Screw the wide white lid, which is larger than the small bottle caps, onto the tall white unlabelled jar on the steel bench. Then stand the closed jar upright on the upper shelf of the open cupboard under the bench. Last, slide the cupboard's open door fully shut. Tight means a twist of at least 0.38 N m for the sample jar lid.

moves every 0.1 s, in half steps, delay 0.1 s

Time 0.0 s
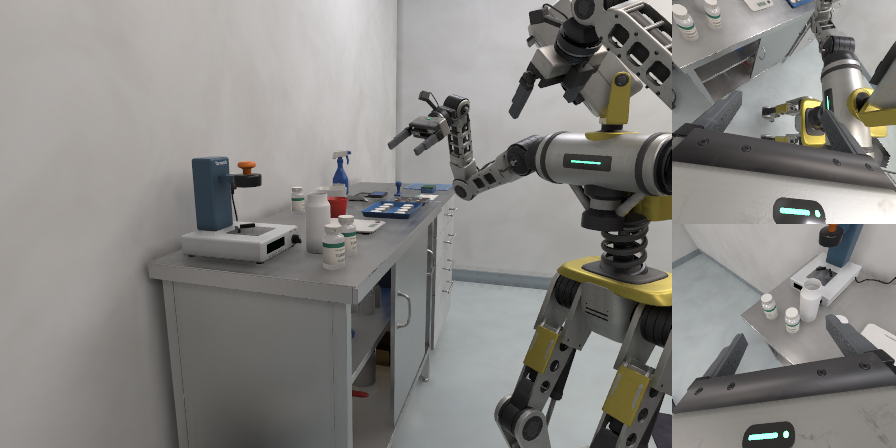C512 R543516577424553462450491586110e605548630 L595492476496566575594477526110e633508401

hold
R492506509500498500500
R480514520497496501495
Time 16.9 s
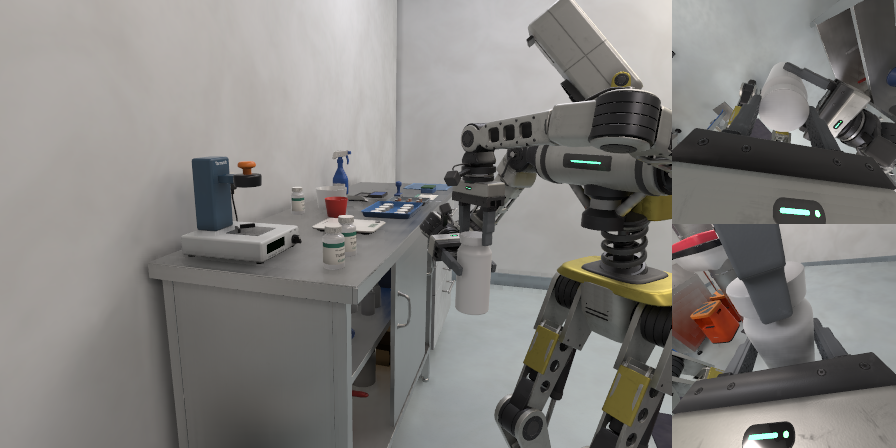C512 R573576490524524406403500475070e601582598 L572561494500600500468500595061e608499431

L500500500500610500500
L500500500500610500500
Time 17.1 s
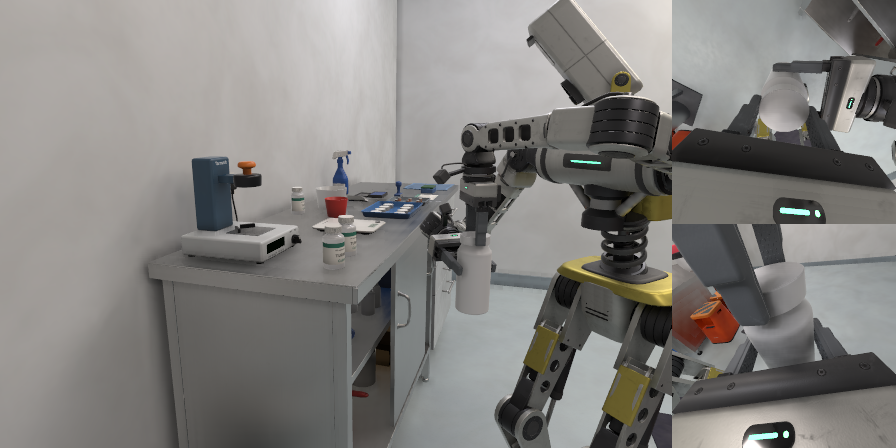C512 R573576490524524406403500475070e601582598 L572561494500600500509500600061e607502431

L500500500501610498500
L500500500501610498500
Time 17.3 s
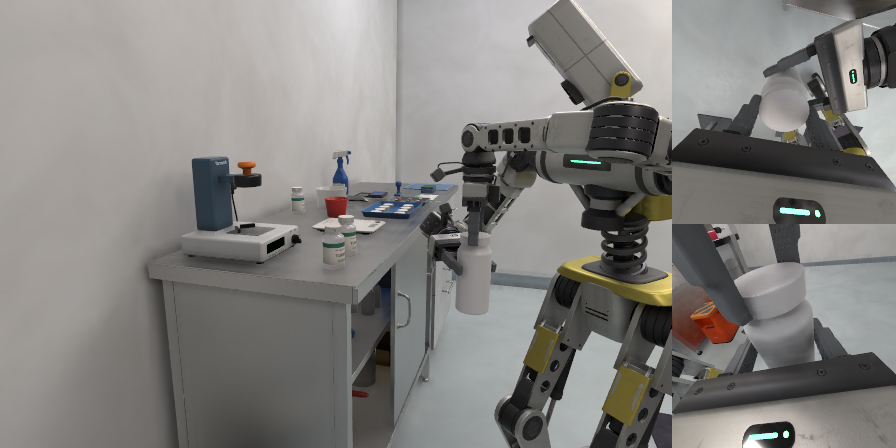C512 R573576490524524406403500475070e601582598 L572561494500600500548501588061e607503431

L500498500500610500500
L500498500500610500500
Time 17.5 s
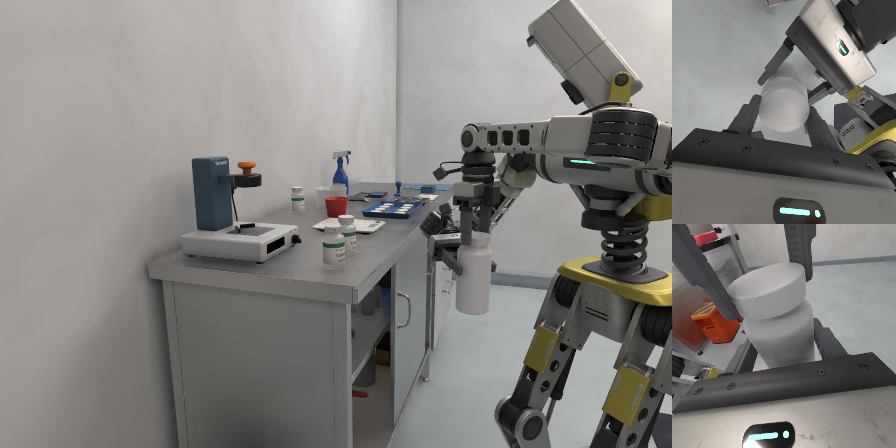C512 R574576490524524406403500475070e601582598 L572561494500600500579500561061e607505430

L500498500501610498500
L500498500501610498500e500504500
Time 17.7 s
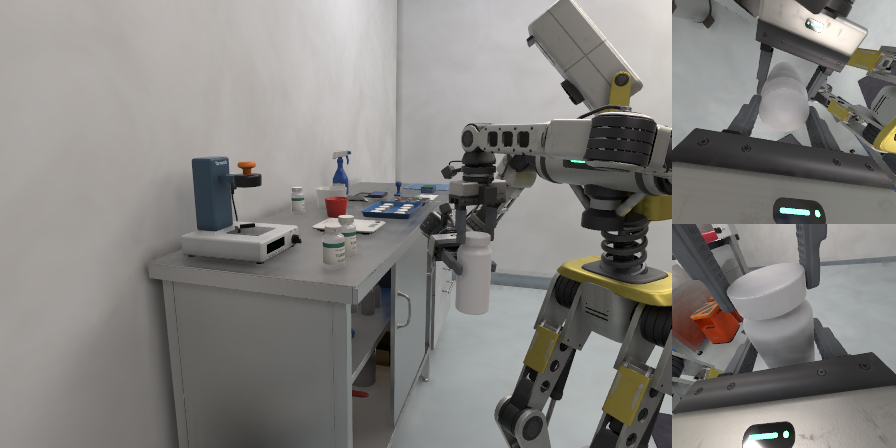C512 R573576490524524406403500475070e601582598 L572561494500600499597500525061e606507430

L500498500501612498500
L500498500500612500500
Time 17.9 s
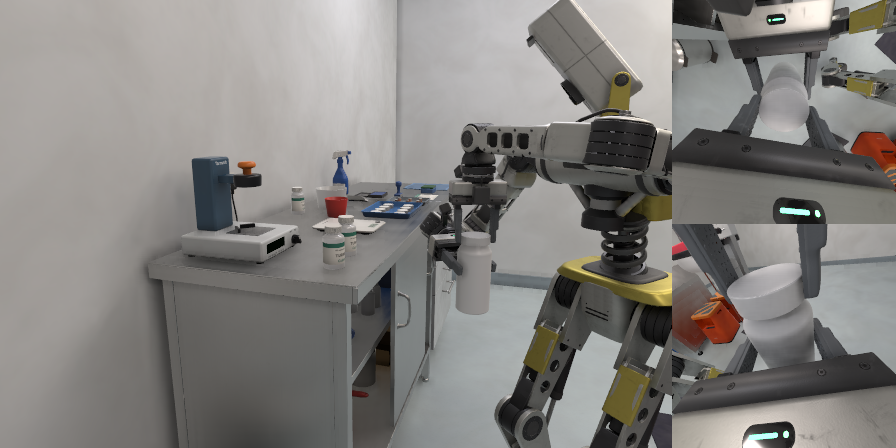C512 R574576490524524406403500475070e601582598 L572561494500600500599500484061e606508430

L500498500500610500500
L500498500501610498500
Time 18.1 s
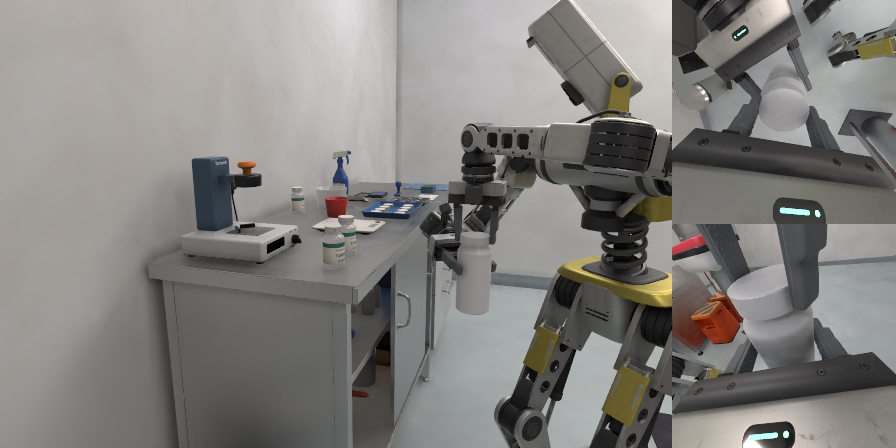C512 R573576490524524406403500475070e601582598 L572561494500600500584500445061e606509430

L500498500501610498500
L500498500500610500500
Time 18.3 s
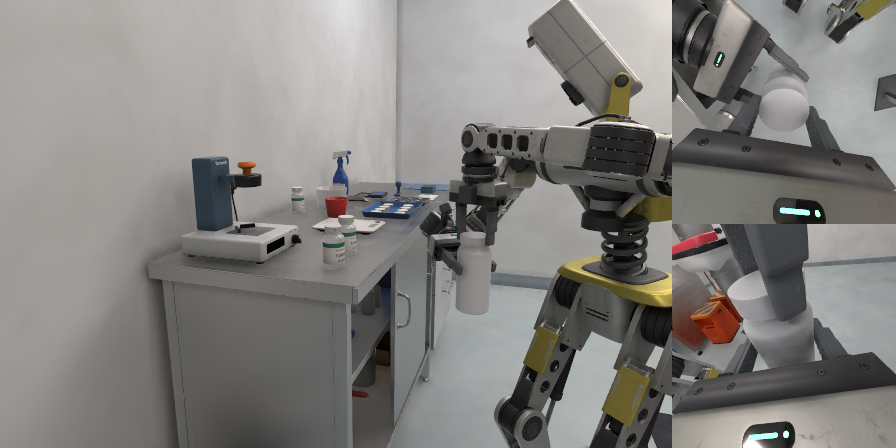C512 R574576490524524406403500475070e601582598 L572561494500600500555500416061e606510430

L500498500500602500500
L500498500500588500500
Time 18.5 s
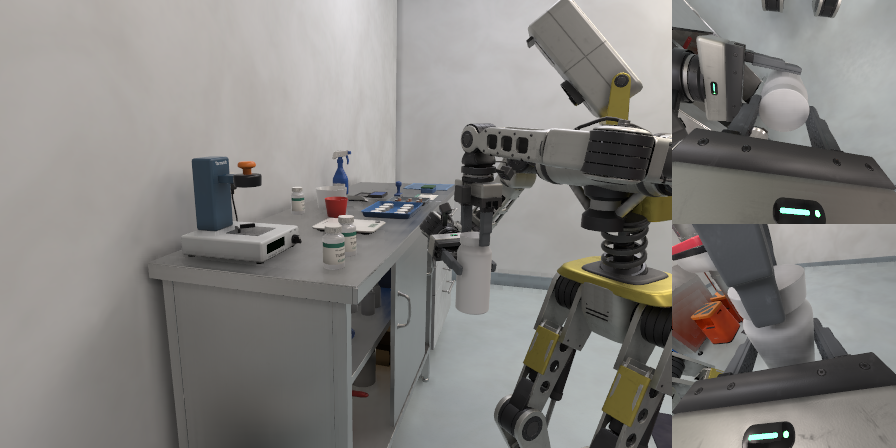C512 R573576490524524406403500475070e600582598 L572562494500600500517500401061e606512430

L500498500500572500500
L502498501500560500500
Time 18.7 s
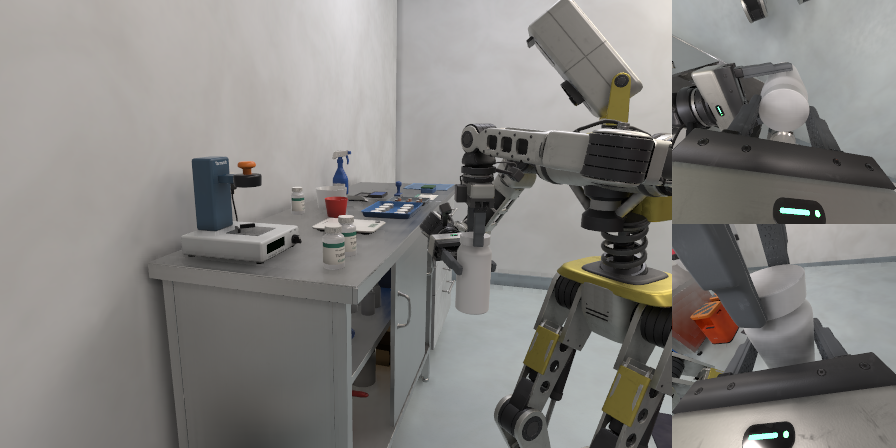C512 R573576490524524406403500475070e601582598 L572562494500600500484500401061e606512430

L502498501500548500500
L502496501500536500500
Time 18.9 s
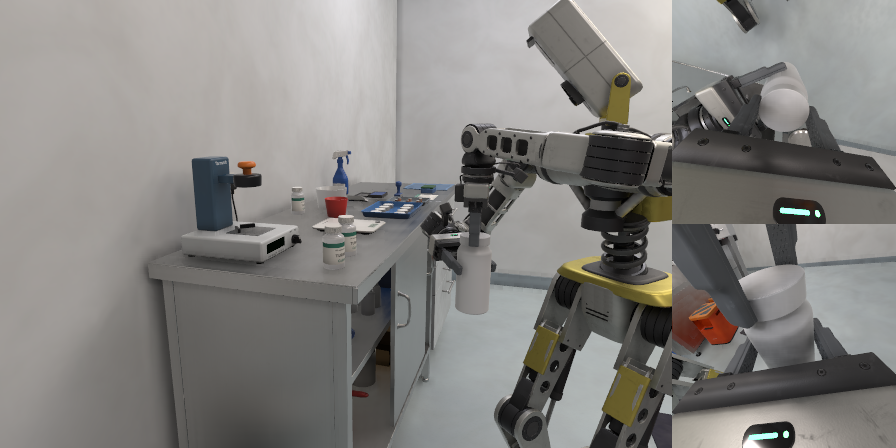C512 R573576490523524406403500476070e601582598 L572562494500600500464500407061e606513430

L500496500500526500500
L502498501500518500500
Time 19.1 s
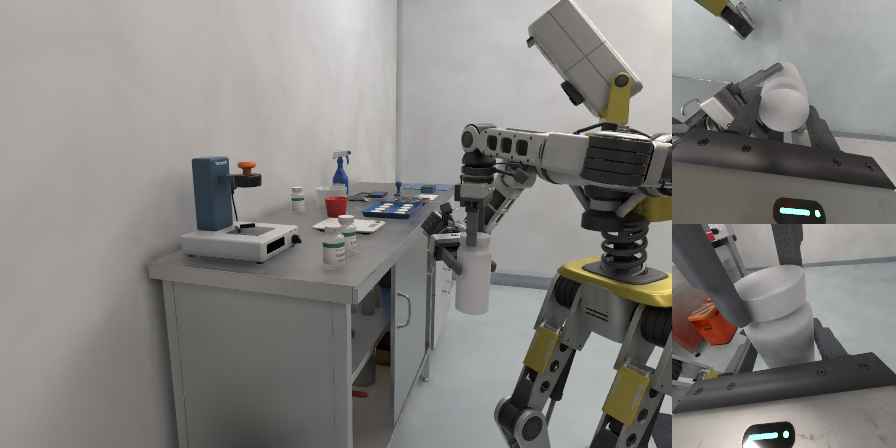C512 R573576490522524406403499477070e601582598 L572562494499600500453500412061e606513430

R500500500500500500500 L500500500500500500500
hold
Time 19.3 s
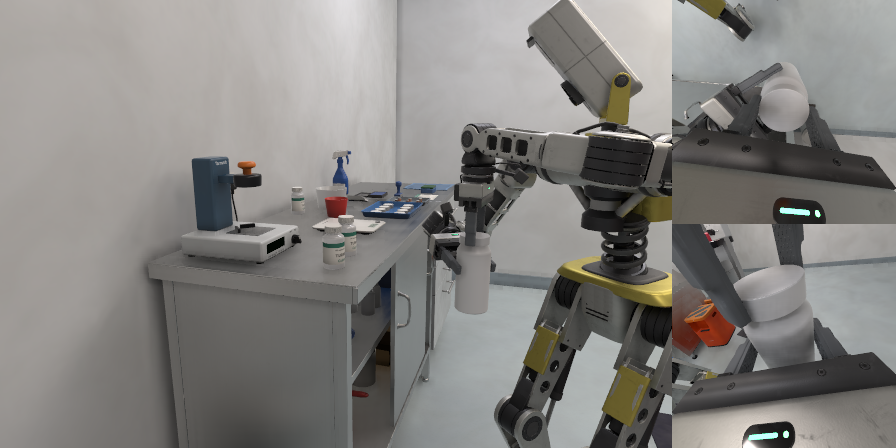C512 R573576490520524405402499479070e602582599 L572561494499600500451500413061e606513430

hold
hold
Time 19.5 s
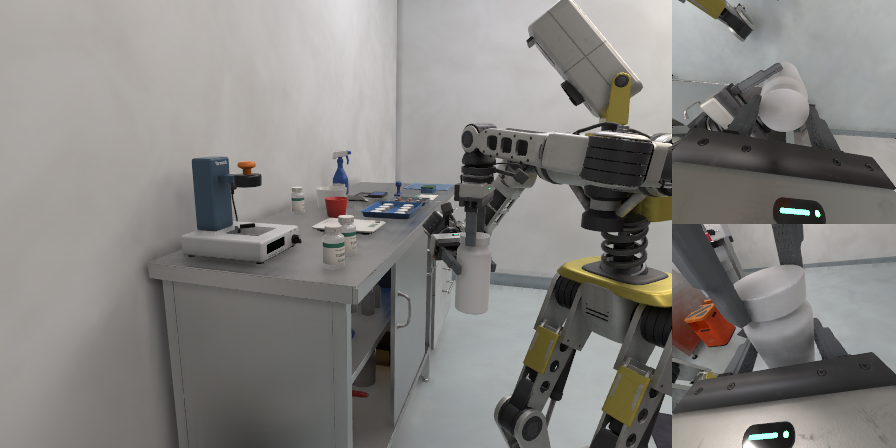C512 R573576490520524405402499479070e602582599 L572561494499600500452500412061e606513430

hold
L500500500500500500522
hold
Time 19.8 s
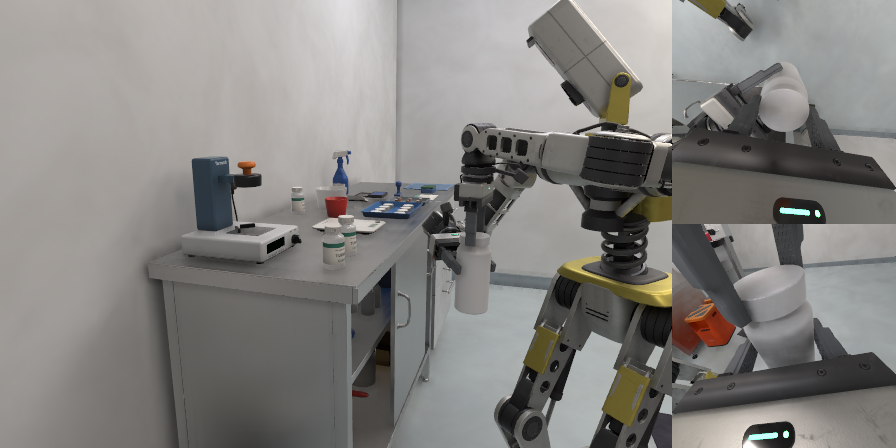C512 R573576490520524405402499479070e602582599 L572561494499600500452500412061e606513430

hold
hold
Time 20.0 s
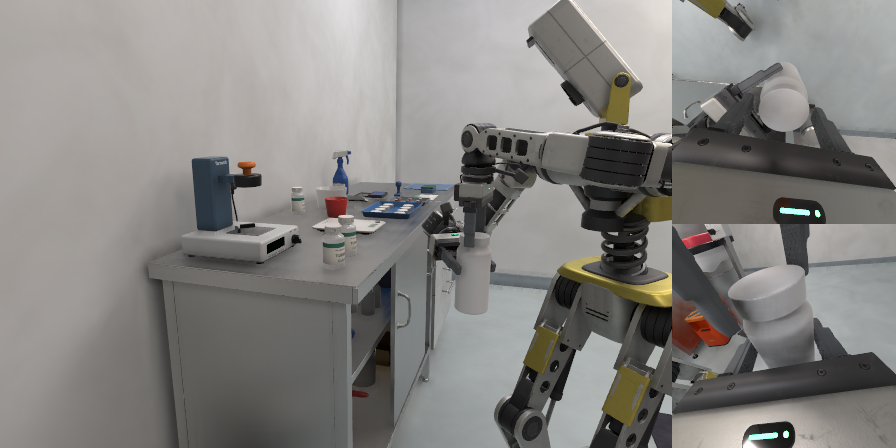C512 R573576490521524405402499479070e601582599 L572561494499600500452500412083e606513430

hold
L501488498
L501468498
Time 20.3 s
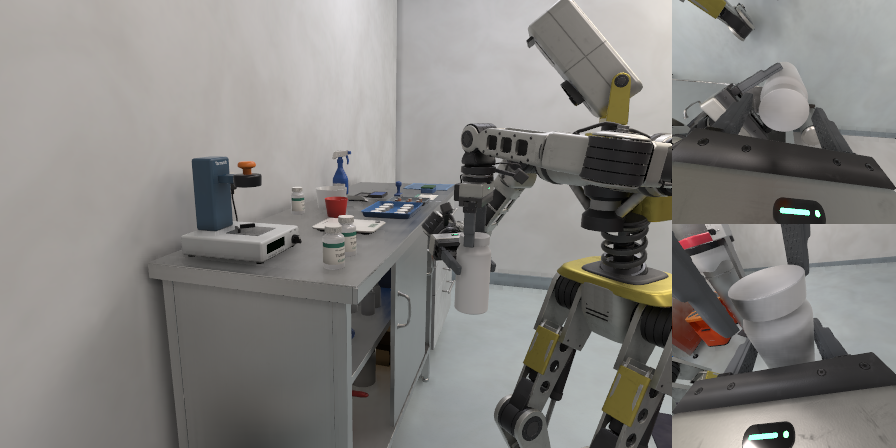C512 R573576490521524405402499478070e601582599 L572561494499600500452500412083e606513430

R493510507500504500500 L502442489500500504500
R483528520500512500500 L504422479499500513500
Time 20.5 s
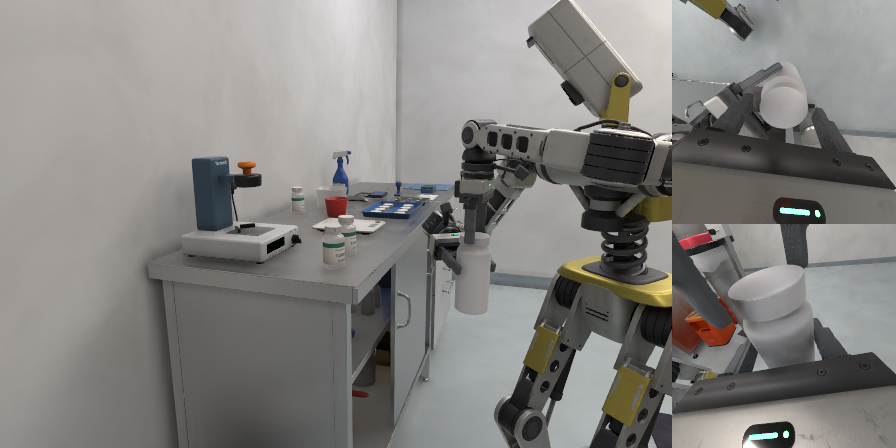C512 R573576490521524405402499478070e601582599 L572558493499600500452500412083e606512430

R470548533500522500500 L505426465496500521500
R458566544500530500500 L507442455496500528500
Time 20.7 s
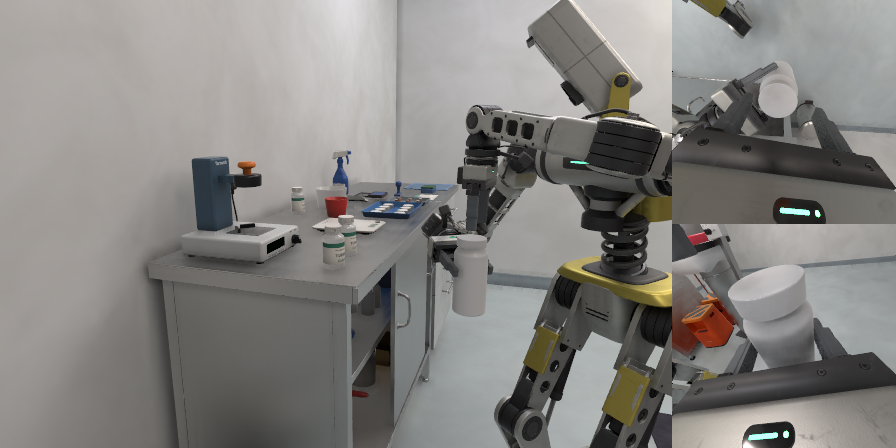C512 R571579492517524404402499482070e604582600 L572550491495600500452497412083e608507428

R451578552500536500500 L508462446496500533500
R449582555500538500500 L509478442496500536500
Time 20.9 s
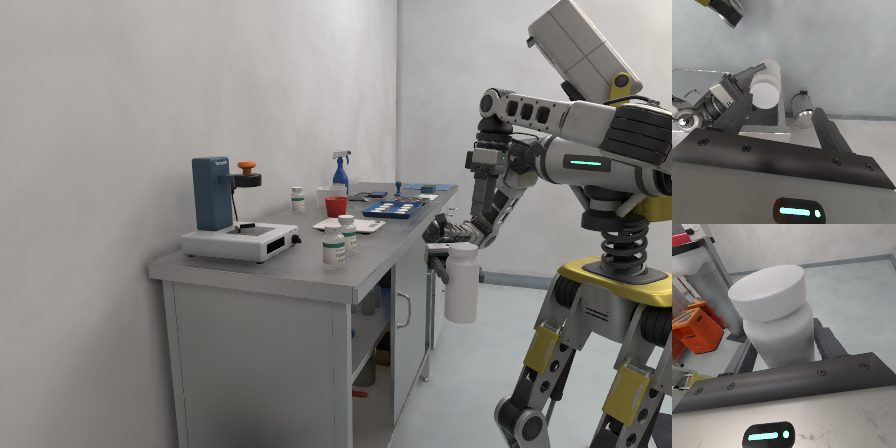C512 R567586496506524403400499493070e610582603 L573543486484599498452491413083e611503423

R449582558500538500500 L510486440496500536500
R449584558500538500500 L511490438495500535500
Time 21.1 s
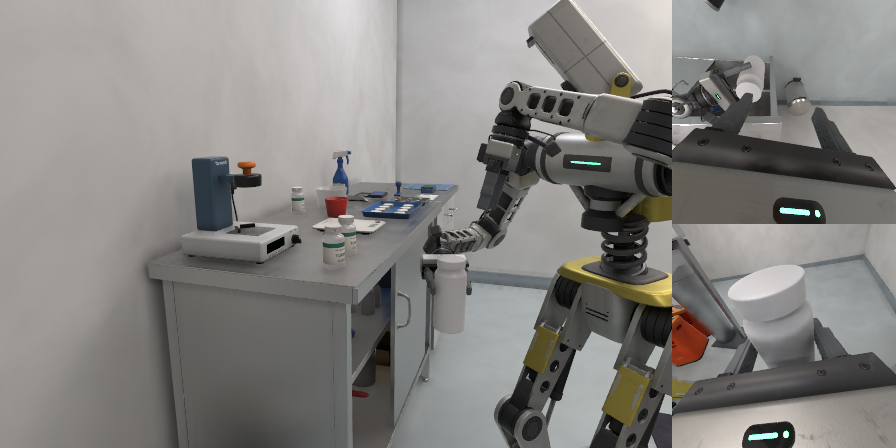C512 R561595502493524403400499507070e617583605 L574541480471596497454483413083e617502416

R449584558502538501500 L513494435495500535500
R449584558502538501500 L512496432495500535500
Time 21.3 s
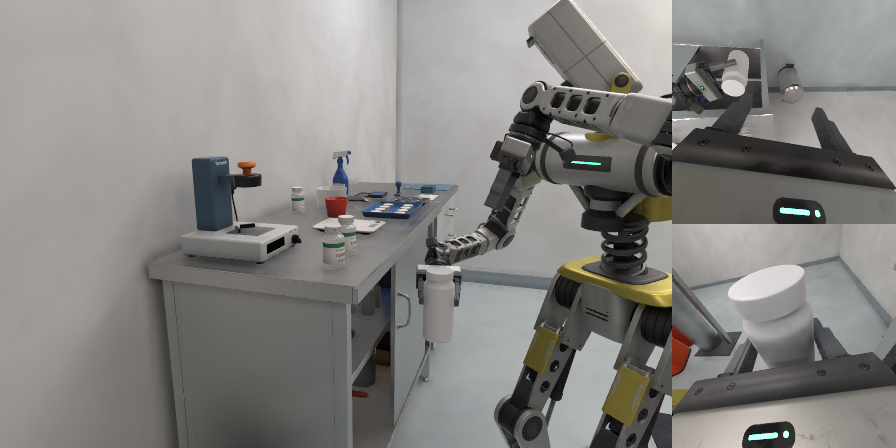C512 R556604509479524405402500521070e624584605 L575540473458591495457476413083e623503410

R448582559500538500500 L513498430496500533500
R447580561500538500500 L515500431497500531500
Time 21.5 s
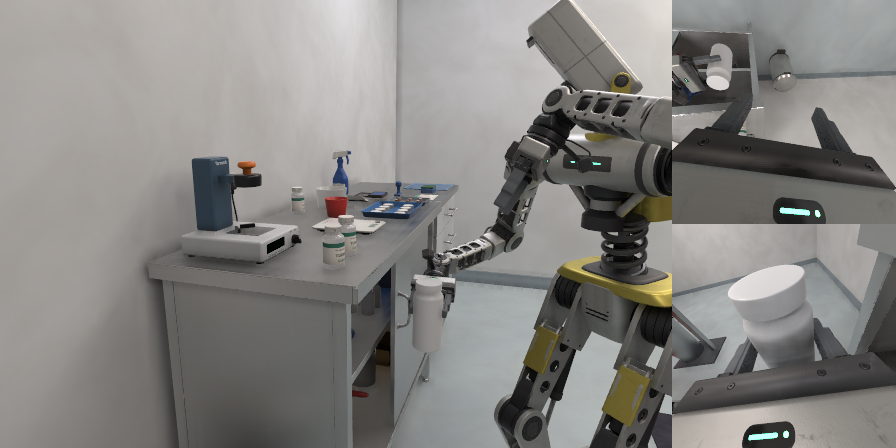C512 R550613515466524409406499535070e629586602 L577539466447584494461469414083e631505403

R445572564501538498500 L513502442497500527500
R440566568501538498500 L511502457497500519500
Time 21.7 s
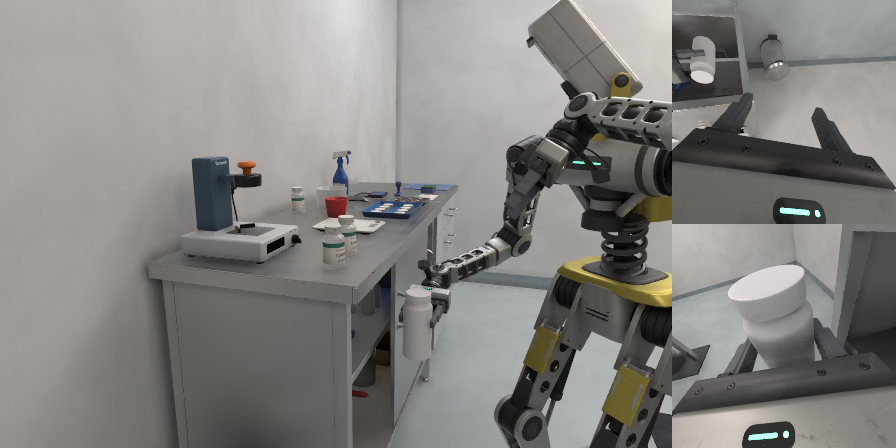C512 R544622522453524415412499548070e633588596 L578539458437577493465463414083e641508397

R437560574500536500500 L506502475498500511500
R435554577500536500500
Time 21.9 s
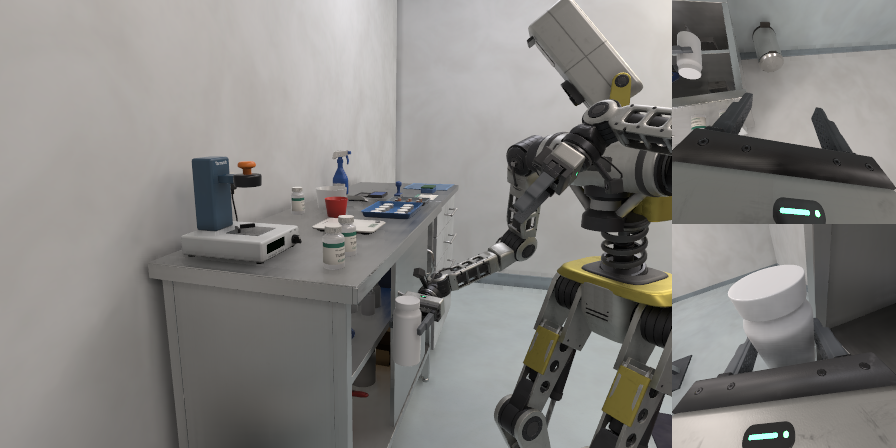C512 R538629529442524422420500560070e634590592 L580539453431572492468460414083e648511393

R430544581500538500500
R426536583500538500500 L498500499
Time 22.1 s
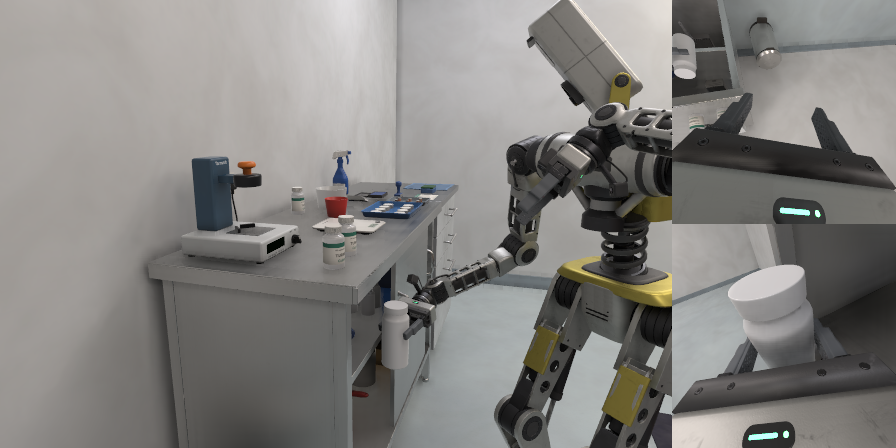C512 R531635538432524431429500570070e633592586 L580539452429570492468459415083e650512392

R426528583503536499500
R425520585501536498500
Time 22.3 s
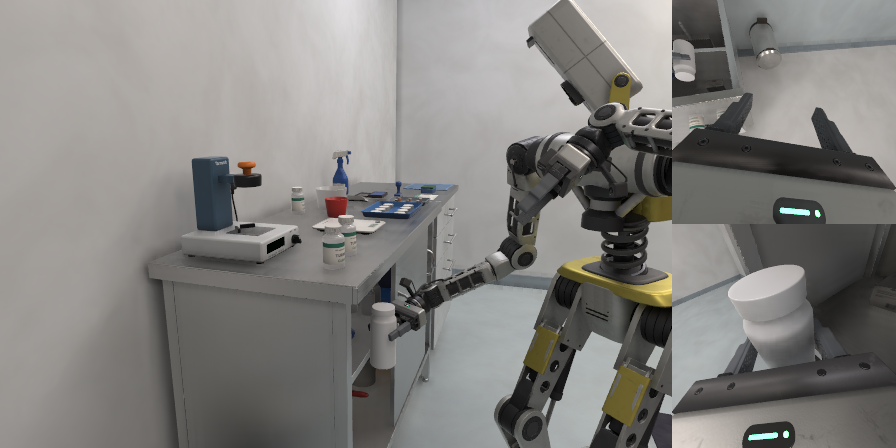C512 R523639547423523441439500579070e630593582 L580539452430571492468459415083e650512392

R422516586500534500500
R421518583500532500500
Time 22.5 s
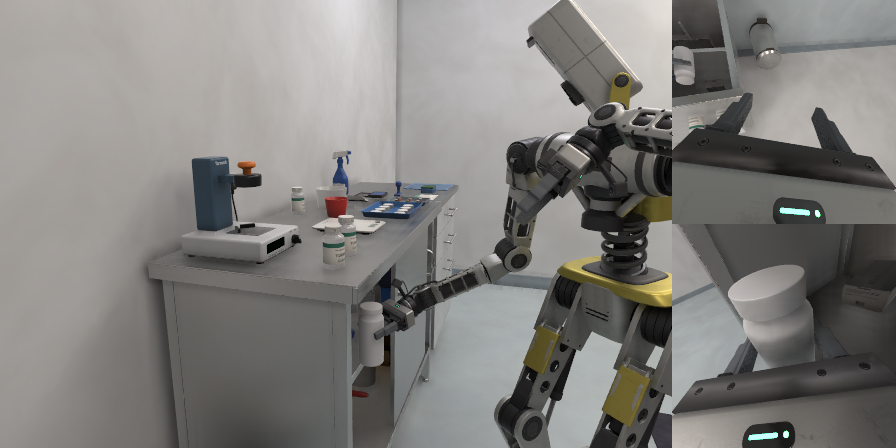C512 R515641556416524452450500587070e624594580 L580539452430571492468459415083e650512392

R428522573500528500500
R438524560501524498500
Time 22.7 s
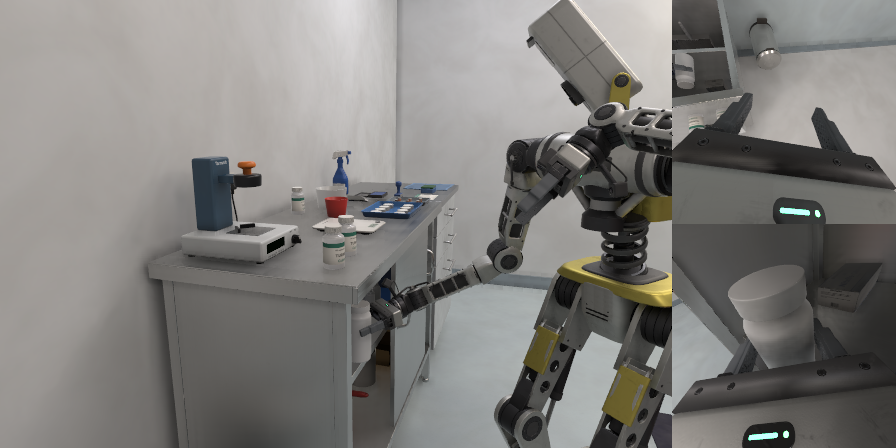C512 R506643565410524462461500592070e617594577 L580539452430571492468459415083e650512392

R453522541501518498500
R466520523502512501500
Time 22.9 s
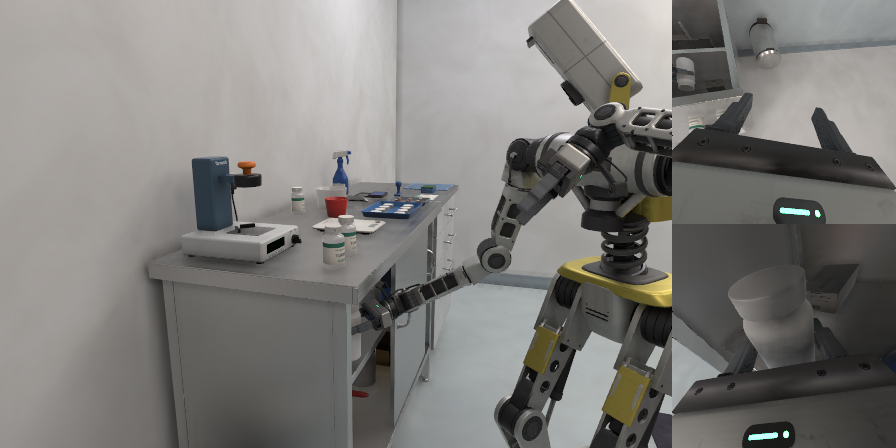C512 R499646572407524471470500595070e608593575 L580539452430571492468459415083e650512392

R475520513500506500500
R480520506501504498500
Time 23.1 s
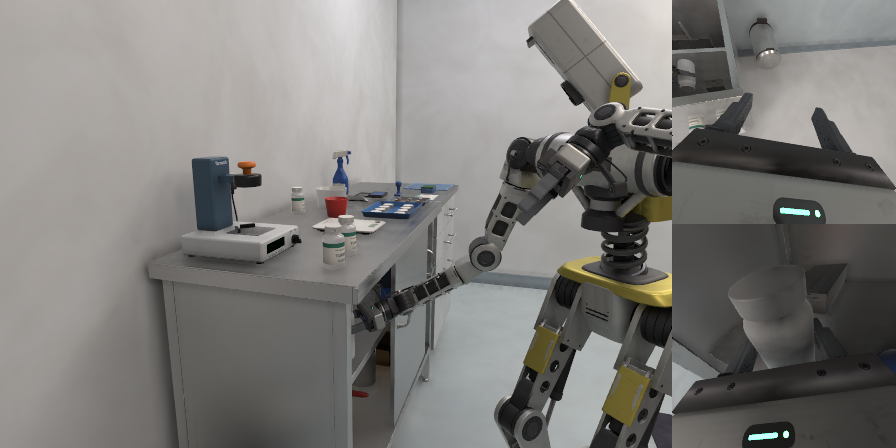C512 R495648575406524475474499597070e602591574 L580539452430571492468459415083e650512392

R485514502
R494506498500500500500
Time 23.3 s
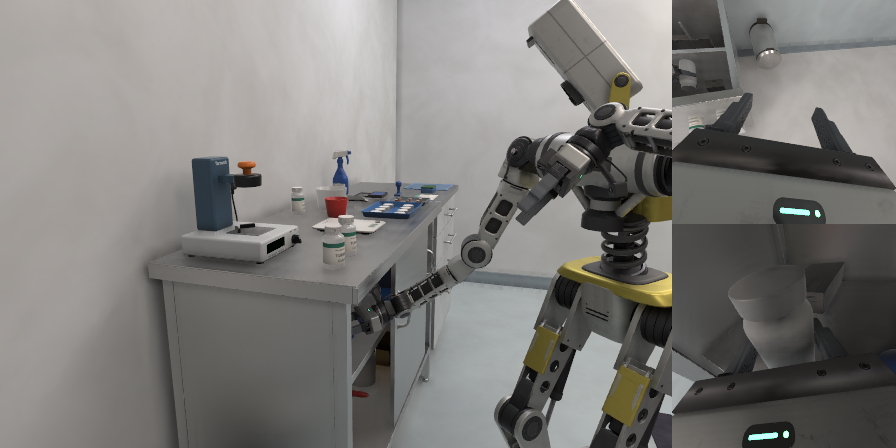C512 R493651576406524477476499597070e596588574 L580539452430571492468459415083e650512392

hold
hold
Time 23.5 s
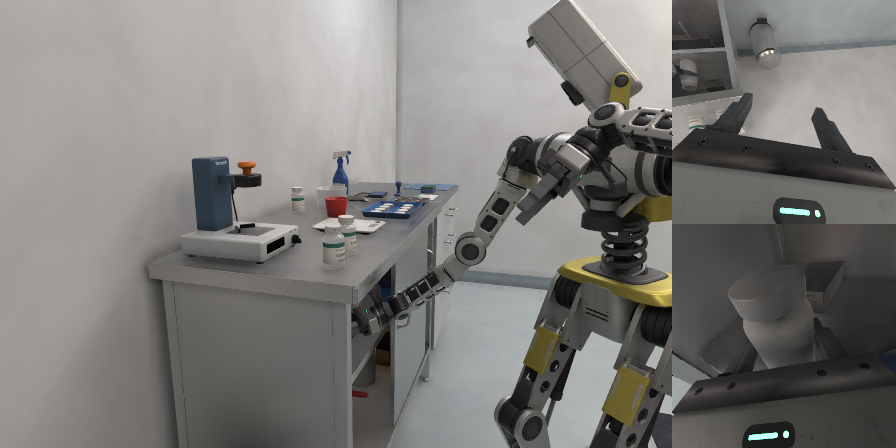C512 R492651575406524477476499597070e593587574 L580539452430571492468459415083e650512392

R500500500500500500524
hold
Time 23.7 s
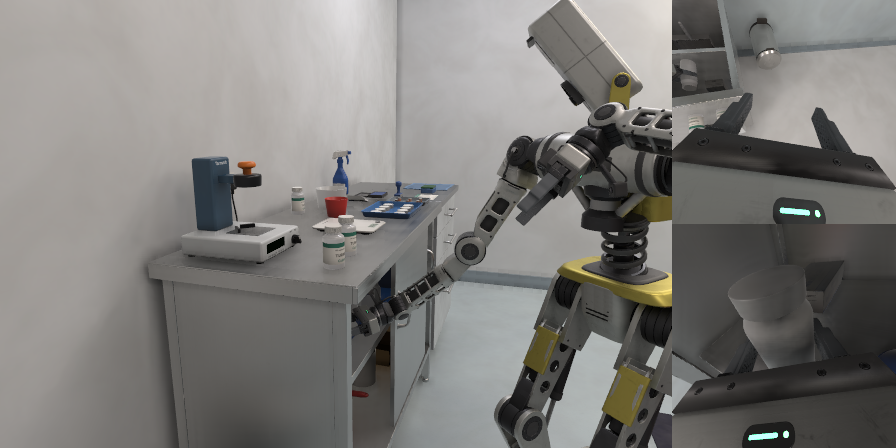C512 R492651575406524477476499597070e593587574 L580539452430571492468459415083e650512392

hold
hold
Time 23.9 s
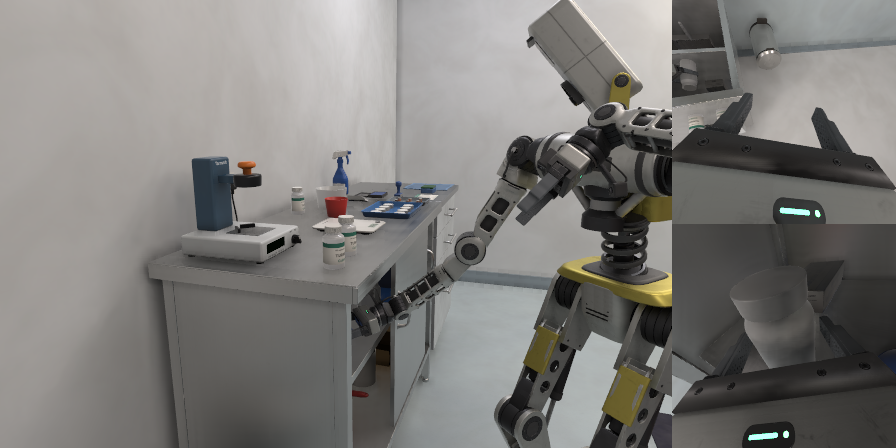C512 R492651575406524477476499597094e593587574 L580539452430571492468459415083e650512392

hold
R511500505
R530498509
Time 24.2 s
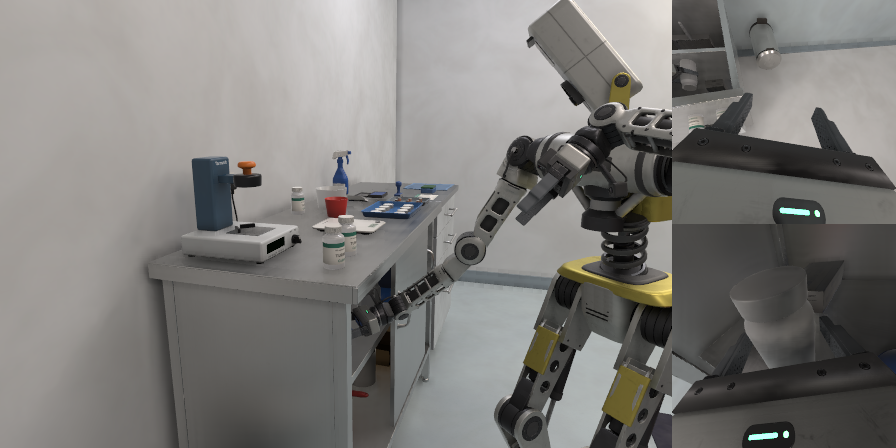C512 R492651575406524477476499597094e593587574 L580539452430571492468459415083e650512392

R556498517501502498500
R575496519502504497494
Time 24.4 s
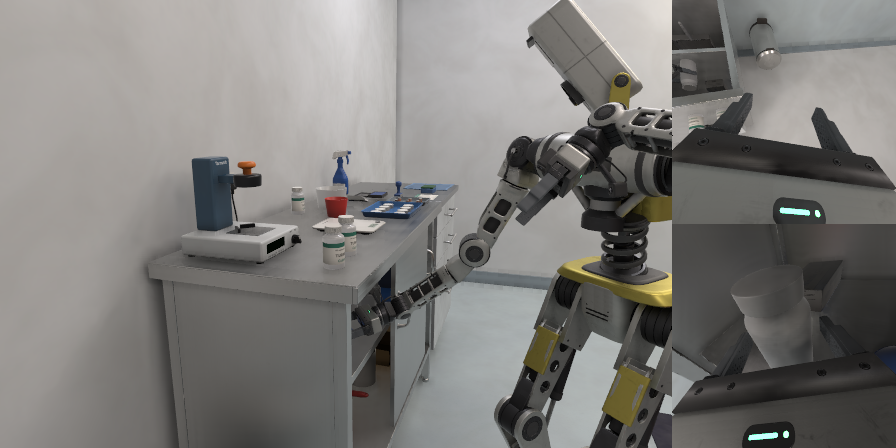C512 R495651577406524477476499597094e598589574 L580539452430571492468459415083e650512392

R590496526502506494500
R596496528502508489491e621512515
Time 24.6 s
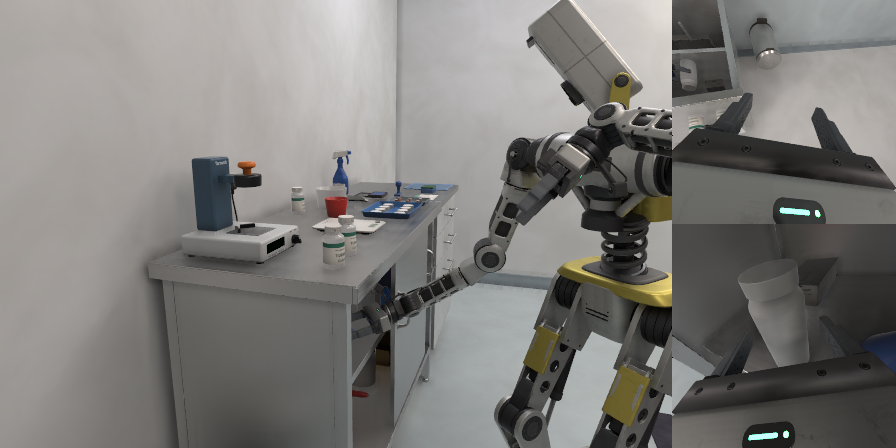C512 R503651579406526478477499597089e610593575 L580539452430571492468459415083e650512392

R598498532502512485500
R598498532504516479492
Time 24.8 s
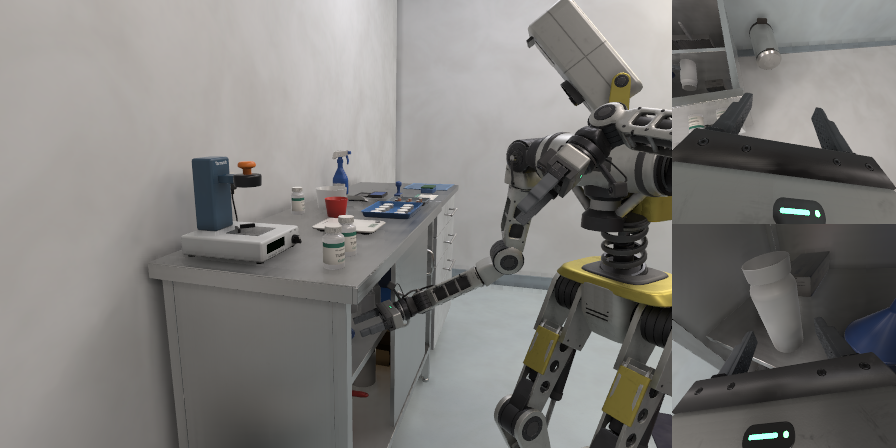C512 R514651582407530481480499598080e623595577 L580539452430571492468459415083e650512392

R596500532505520477500
R590498534503522476494
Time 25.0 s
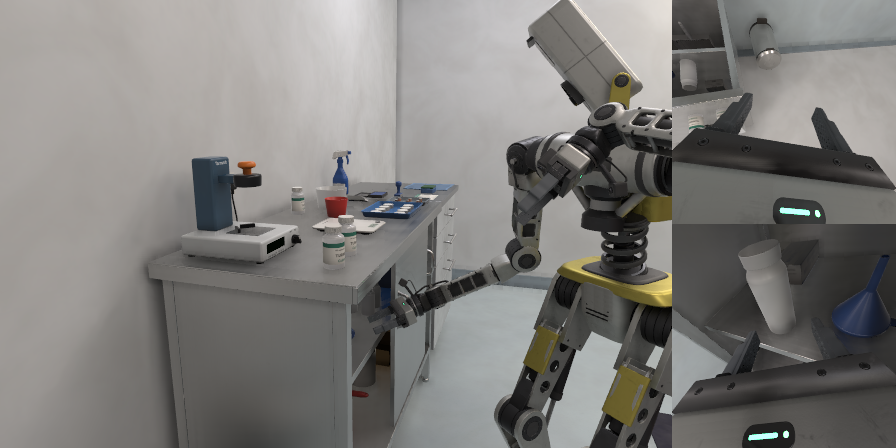C512 R525651585408538487486499599072e636593581 L580539452430571492468459415083e650512392

R590502538503522473500
R594506546501522472500
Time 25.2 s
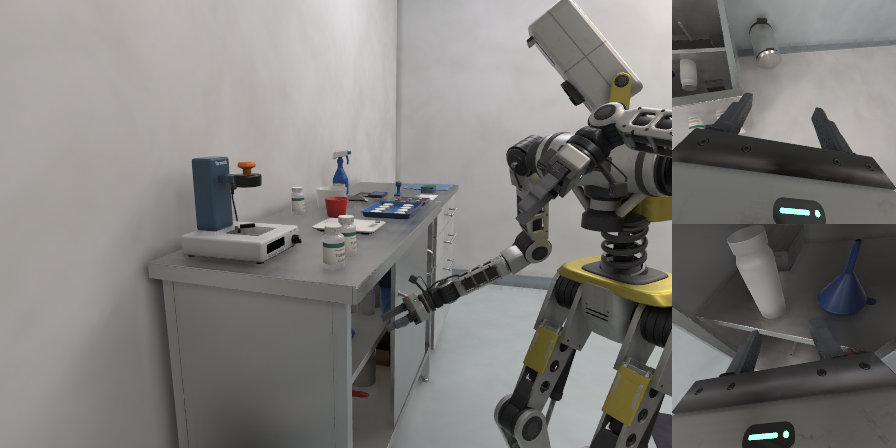C512 R534651589411546496494498600066e645588592 L580539452430571492468459415083e650512393

R595508556500520474500
R588506563499516476497
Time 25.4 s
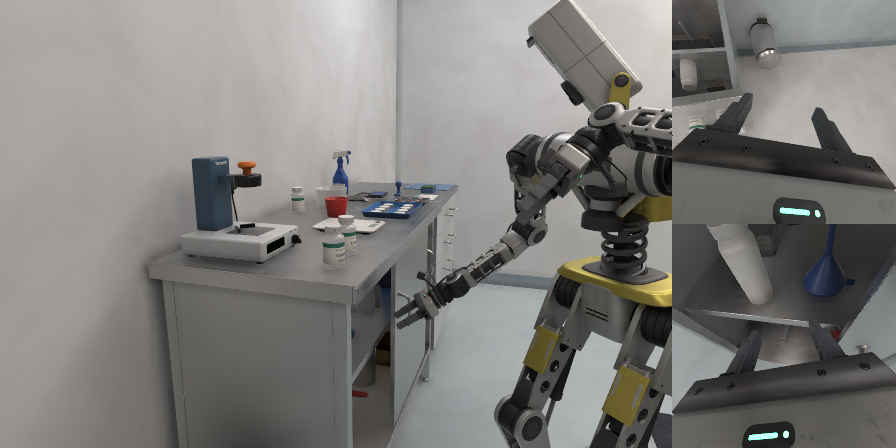C512 R545651593417555503502498600066e647579607 L580539452430571492468459415083e650512392

R570508576498514480500
R546512588499514483500e506460535
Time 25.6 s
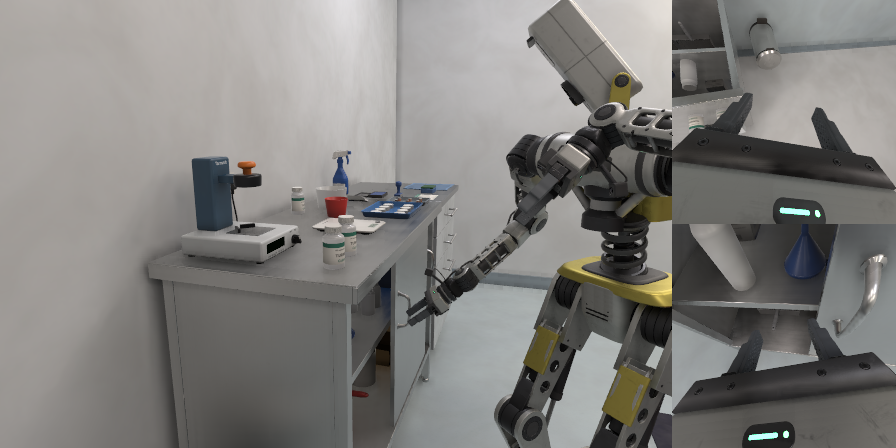C512 R555652600423563508508498600063e650572614 L580539452430571492468459415083e650512392

R514518582499510487500e485476528
R481520564500506493496
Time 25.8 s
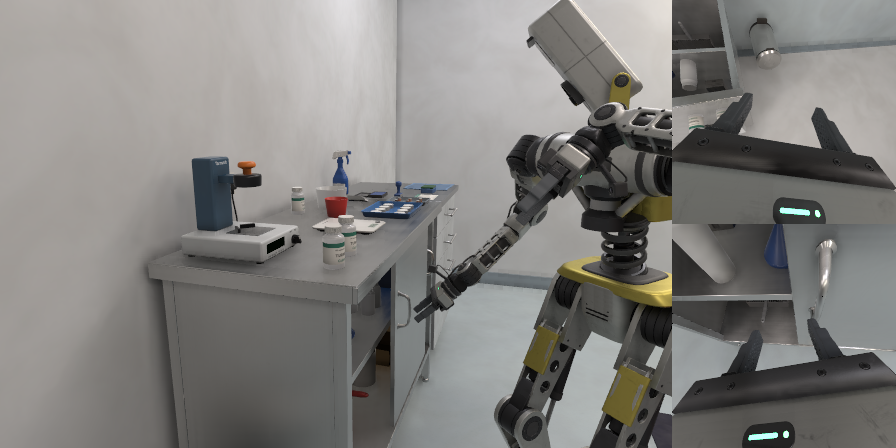C512 R560653609428568511513498599063e651567618 L580539452430571492468459415083e650512392

R465518544
R466514528501502498500
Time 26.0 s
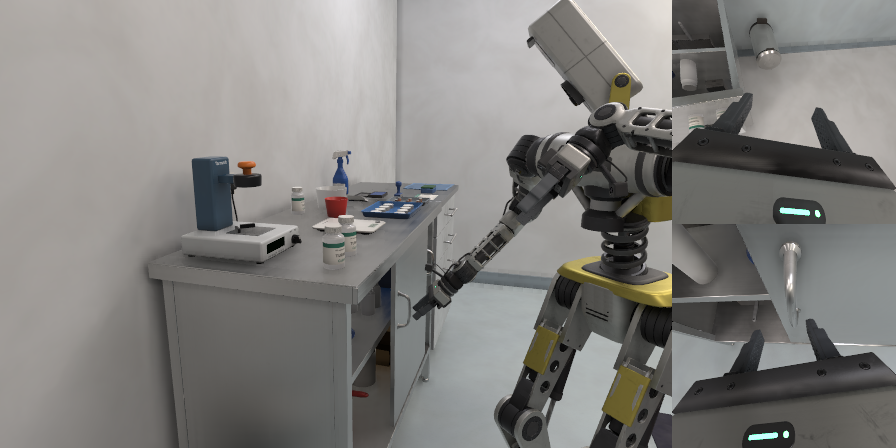C512 R559655617430570512515498599059e648566620 L580539452430571492468459415083e650512392

R476508516
R489502507
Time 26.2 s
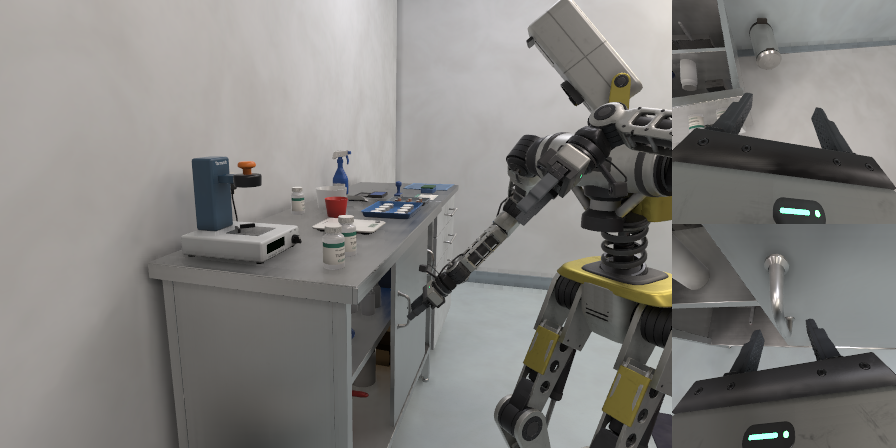C512 R555657620430570513516498599059e643567621 L580539452430571492468459415083e650512392

hold
hold
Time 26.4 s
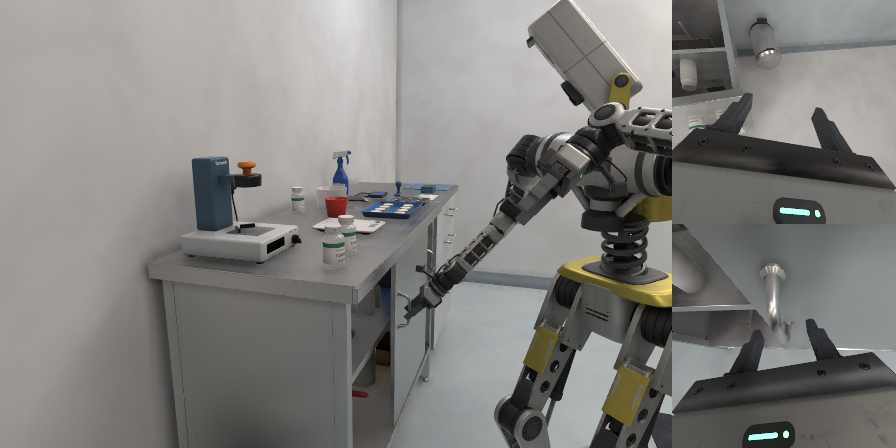C512 R554657621430571513516497599059e642567621 L580539452430571492468459415083e650512392

R500500500500500500460
R500500500500500500460
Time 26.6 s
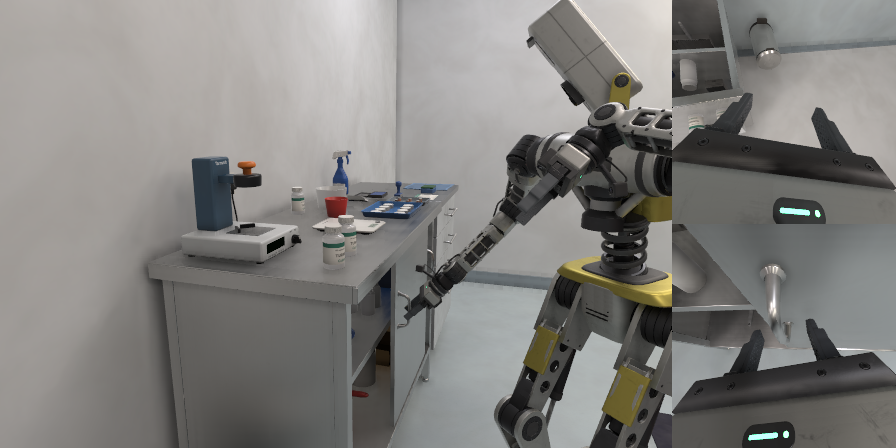C512 R554657621430571513516497599059e642567621 L580539452430571492468459415083e650512392

R500500500500500500460
R500500500500500500480
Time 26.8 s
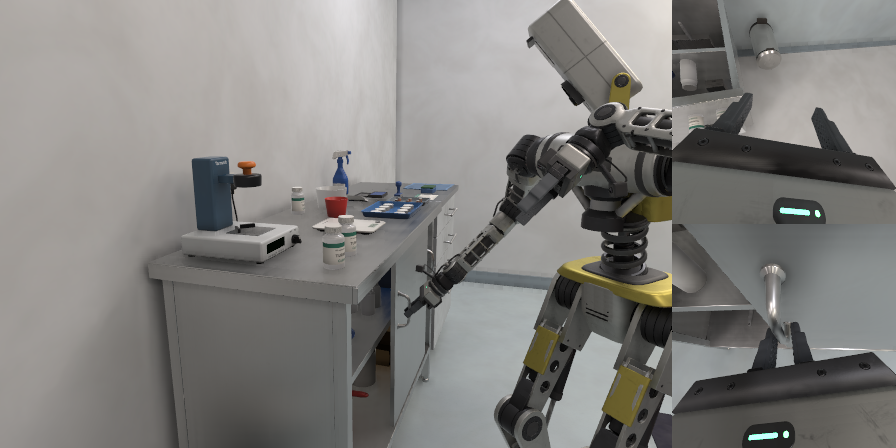C512 R554657621430571513516497599019e642567621 L580539452430571492468459415083e650512392

hold
hold
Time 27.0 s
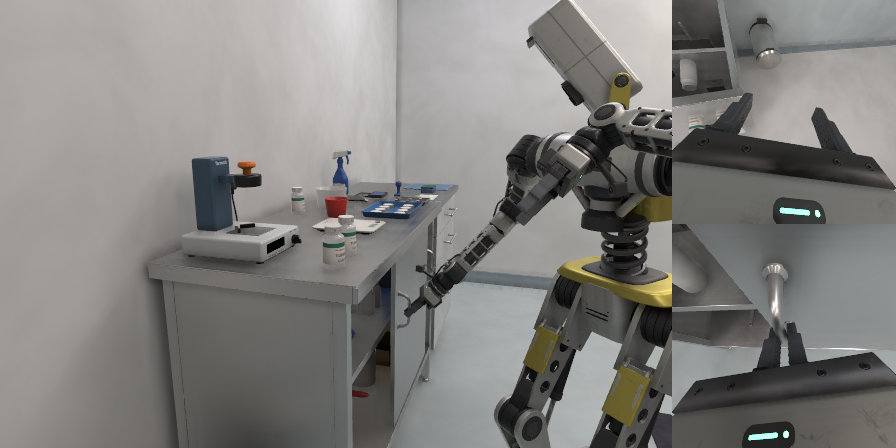C512 R554657620430571513516498599011e642567621 L580539452430571492468459415083e650512392

R500500500
R494500484
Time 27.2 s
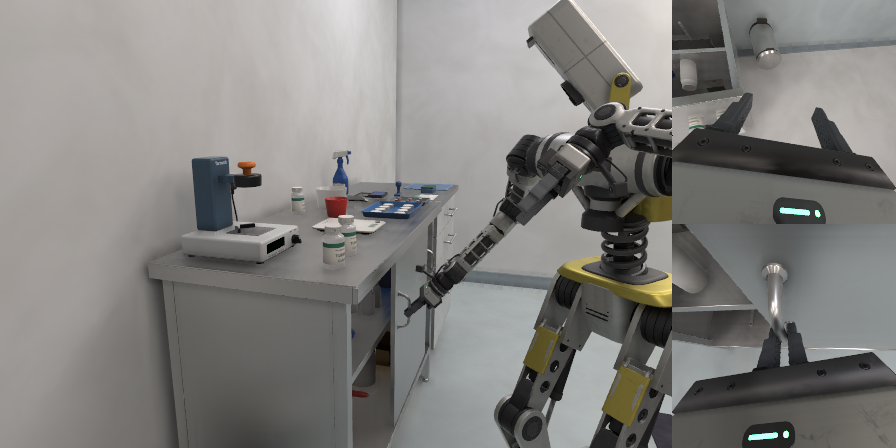C512 R554657620430571512516499599011e642567621 L580539452430571492468459415083e650512392

R485500460503498499500
R472500425
